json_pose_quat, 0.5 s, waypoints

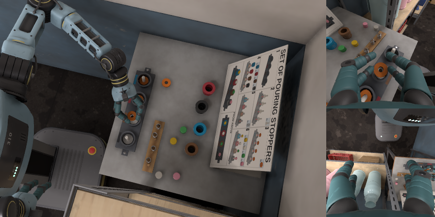R 234 -133 348, 0 0 -100, 0 100 0, 112, tips 19 -66 131, 19 66 131, -19 66 131, -19 -66 131. L 411 209 99, 36 -68 -64, -88 -47 0, 19, tips 19 18 130, 19 -17 130, -19 -23 131, -19 24 131. Base. Camera 573 -37 1295, -5 24 -97, 99 16 -1
{"right": {"position": [0.234, -0.133, 0.348], "rotation": [0.001, 0.000, -1.000, 0.001], "gripper": 0.112, "thumb": [0.019, -0.066, 0.131], "index": [0.019, 0.066, 0.131], "middle": [-0.019, 0.066, 0.131], "ring": [-0.019, -0.066, 0.131]}, "left": {"position": [0.411, 0.209, 0.099], "rotation": [0.218, 0.776, -0.468, 0.362], "gripper": 0.019, "thumb": [0.019, 0.018, 0.130], "index": [0.019, -0.017, 0.130], "middle": [-0.019, -0.023, 0.131], "ring": [-0.019, 0.024, 0.131]}, "base": [0.000, 0.000, 0.000]}

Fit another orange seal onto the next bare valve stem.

{"left": {"position": [0.412, 0.209, 0.075], "index": [0.019, -0.017, 0.129], "middle": [-0.019, -0.018, 0.130], "ring": [-0.019, 0.020, 0.129]}}
